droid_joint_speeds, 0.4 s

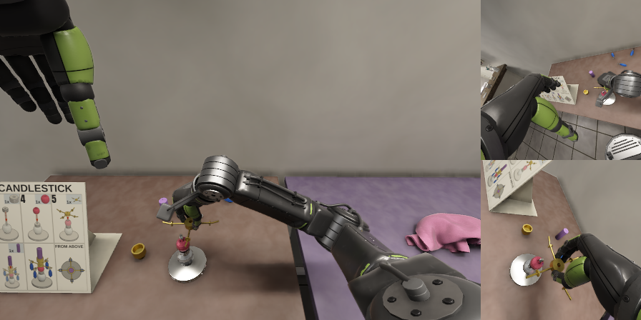R joints 41 39 -36 121 38 -94 39, 478 -176 166, 1 0 -100, 99 17 1, 23, tips 15 28 124, 24 66 125, 6 66 125, -10 42 56, -22 42 51. L joints 137 9 -79 92 -80 102 -95, 359 -50 513, 0 0 -100, -100 0 0, 96, tips 15 12 123, 21 -106 124, 4 -106 125, -13 -107 122, -28 -104 102. Torso joints 458. Base. Camera 95 -53 624, 66 -48 -58, -59 -81 0

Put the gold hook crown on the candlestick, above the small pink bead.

[0.03, -0.15, -0.12, -0.03, -0.09, -0.02, 0.02, 0.92, -0.003, -0.001, 0.000, 0.000, 0.000, 0.000, 0.000, 0.000, 0.000, -0.001, 0.003, -0.001, 0.000, 0.000, 0.000, 0.00, 0.00, 0.00, 0.00, 0.00, 0.00, 0.00, 0.00, 0.000, 0.000, 0.000, 0.000, 0.000, 0.000, 0.000, 0.000, 0.000, 0.000, 0.000, 0.000, 0.000, 0.000, 0.000, 0.000, 0.000, 0.000, 0.000]
